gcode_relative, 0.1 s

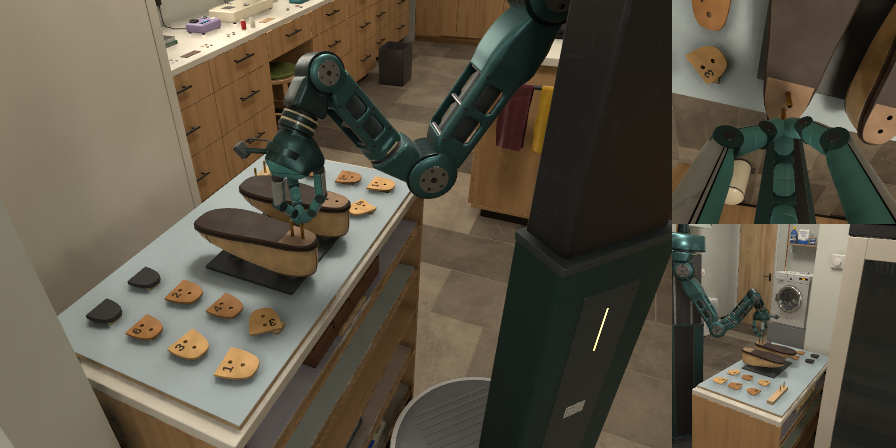R 147 405 163, -1 0 -100, 42 -91 0, 0, tips 0 -6 152, 5 3 152, -5 3 152. Base. Camera -594 615 664, 77 -29 -57, -38 -92 -5

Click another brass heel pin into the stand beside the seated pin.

G91 G1 X-0.3 Y-0.6 Z-2.2
M100 (index) 0.4 1.1 0.3
